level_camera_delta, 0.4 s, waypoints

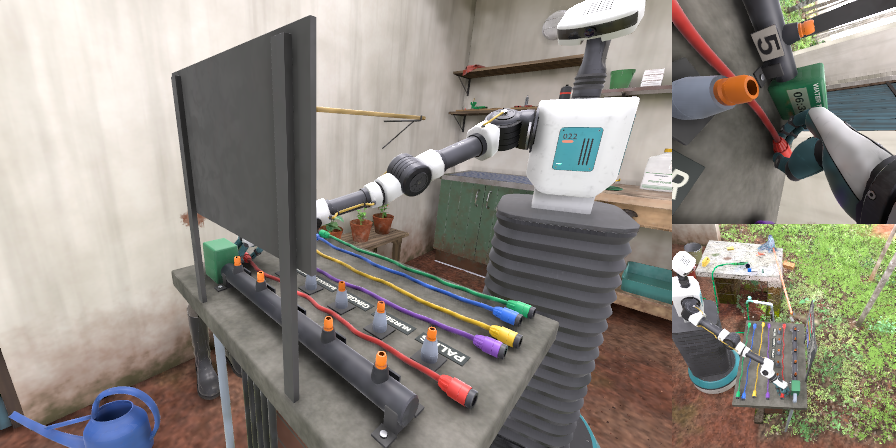R -245 341 800, -43 82 39, -74 -7 -67, 19, tips 16 33 123, 24 67 125, 6 68 125, -9 40 58, -21 40 53. Base. Camera 358, 1 29 96, 100 -2 0

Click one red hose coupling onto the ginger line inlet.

R503475498500500500485t501517494i499490497m500490496r499501498l500501499 B500500500
